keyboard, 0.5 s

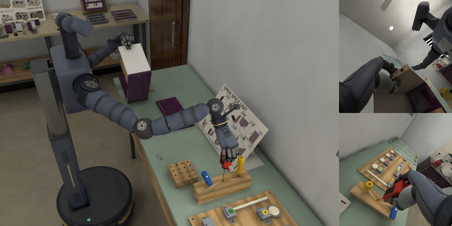R 265 972 928, 5 100 1, 45 -2 -89, 35, tips 15 21 124, 20 71 125, 3 72 125, -12 72 122, -28 67 110. L -245 876 1714, 33 37 -87, -13 93 35, 9, tips 15 -34 124, 23 -58 125, 6 -58 125, -10 -43 56, -22 -42 51. Base. Camera 2086, 0 63 78, 100 -1 0

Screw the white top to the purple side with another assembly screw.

R> a1 f5 x15 L> x9
